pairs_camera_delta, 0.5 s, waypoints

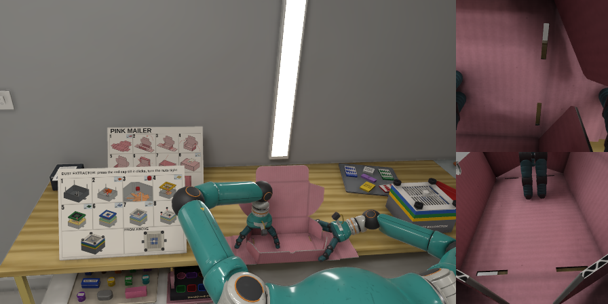R 307 331 1342, -93 36 9, -9 -47 88, 126, tips 0 -94 132, 12 96 133, -12 87 137. L 109 339 1332, -2 88 48, -99 3 -10, 126, tips 0 75 146, 12 -74 147, -12 -74 147. Base. Camera 944, 3 -88 -48

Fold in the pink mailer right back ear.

R: position x=+3 y=-1 z=+2 rotation rx=+0.1 ry=-0.1 rz=-0.1 thumb thumb_x=+0 thumb_y=+6 thumb_z=+3 index index_x=+0 index_y=-6 index_z=+3 middle middle_x=+0 middle_y=-3 middle_z=+1 | L: position x=-1 y=+10 z=+4 rotation rx=-0.5 ry=-0.1 rz=+0.1 grip=-9 thumb thumb_x=+0 thumb_y=-10 thumb_z=+3 index index_x=+0 index_y=+4 index_z=+2 middle middle_x=+0 middle_y=+5 middle_z=+2 | base forward=+0 left=+0 turn_left=+0.0
